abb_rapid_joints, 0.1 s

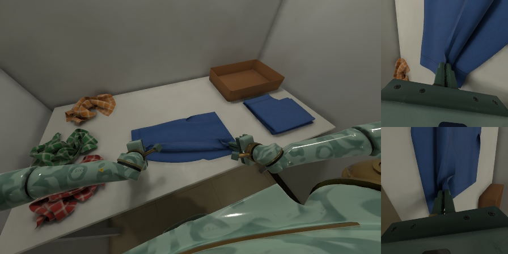R joints 51 81 -100 137 2 -61 23, 361 -311 33, 70 7 -71, 71 6 71, 4. L joints 73 29 -106 115 40 -93 37, 482 80 36, 70 -7 -71, -71 6 -70, 4. Torso joints 319. Base. Head -20 52. Camera 144 -26 548, 58 -21 -78, -34 -94 0
T_ROB_R: MoveAbsJ [51.1,81.5,-100.1,136.9,1.9,-61.1,22.6], vmax, fine, tool0;
T_ROB_R: g_MoveTo 3.9;
T_ROB_L: MoveAbsJ [73.4,29.3,-106.1,114.8,39.7,-92.8,36.7], vmax, fine, tool0;
T_ROB_L: g_MoveTo 3.7;
Set_torso [319.1];
Set_base [0.0,0.0,0.0];
Set_head [-20.2,51.6];

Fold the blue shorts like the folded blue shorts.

T_ROB_R: MoveAbsJ [52.2,81.7,-99.5,137.0,4.7,-60.7,20.7], vmax, fine, tool0;
T_ROB_R: g_MoveTo 5.0;
T_ROB_L: MoveAbsJ [73.6,29.2,-105.8,114.4,40.4,-92.7,36.4], vmax, fine, tool0;
T_ROB_L: g_MoveTo 0.0;
